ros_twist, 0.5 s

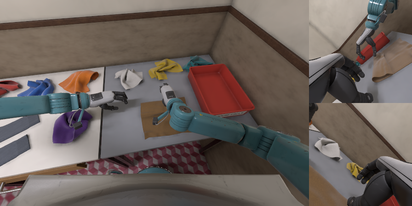R 488 -46 73, 44 6 -90, 89 14 44, 45, tips 15 17 124, 21 77 125, 4 77 125. L 437 159 83, 23 -41 -88, -38 80 -47, 40, tips 15 -19 124, 21 -74 125, 4 -75 125. Base. Head 0 57. Camera 143 0 555, 54 0 -84, 0 -100 0

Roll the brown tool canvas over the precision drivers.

right_twist: {linear: {x: -0.061, y: -0.024, z: -0.022}, angular: {x: 0.00, y: 0.00, z: 0.00}}
right_gripper: {position: 0.045}
right_thumb: {thumb_x: 0.000, thumb_y: 0.000, thumb_z: 0.000}
right_index: {index_x: 0.000, index_y: 0.000, index_z: 0.000}
right_middle: {middle_x: 0.000, middle_y: 0.000, middle_z: 0.000}
left_twist: {linear: {x: 0.000, y: 0.000, z: 0.000}, angular: {x: 0.00, y: 0.00, z: 0.00}}
left_gripper: {position: 0.040}
left_thumb: {thumb_x: 0.000, thumb_y: 0.000, thumb_z: 0.000}
left_index: {index_x: 0.000, index_y: 0.000, index_z: 0.000}
left_middle: {middle_x: 0.000, middle_y: 0.000, middle_z: 0.000}
cmd_vel: {linear: {x: 0.000, y: 0.000}, angular: {z: 0.000}}
head: {pan: 0.00, tilt: 0.00}
